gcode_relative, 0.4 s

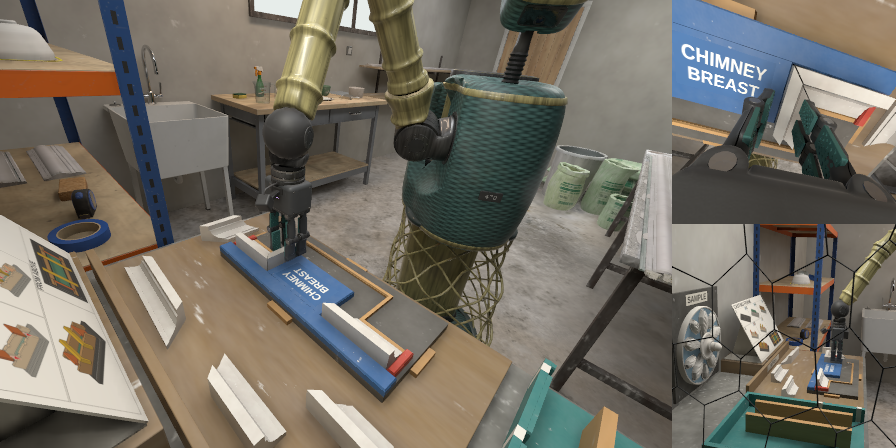R 527 -479 83, 0 1 -100, -56 -83 -1, 36. Camera 1048 -313 447, -86 -11 -49, -18 98 8

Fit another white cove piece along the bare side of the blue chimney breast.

G91 G1 X-2.2 Y-5.4 Z22.5 A0.1 B0.0 C-4.8 S35.8
